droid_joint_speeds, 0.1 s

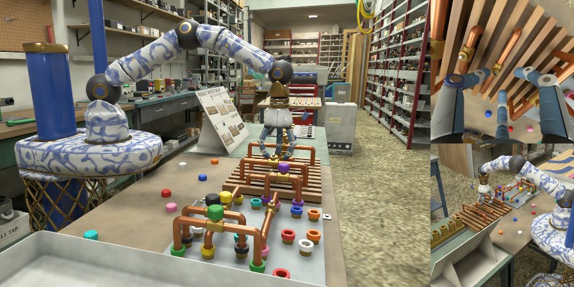R joints -25 53 -29 71 28 63 82, 632 91 69, 0 2 -100, 0 -100 -2, 49, tips 0 -32 147, 28 16 147, -28 16 147. Torso joints 592. Base. Camera 734 -857 338, -30 92 -24, 95 31 -1

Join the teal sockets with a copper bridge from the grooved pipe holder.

[0.01, 0.03, 0.02, 0.03, 0.01, -0.06, -0.02, 0.66, 0.000, 0.000, 0.000, 0.000, 0.000, 0.000, 0.000, 0.000, 0.000, 0.000, 0.000, 0.000, 0.00]
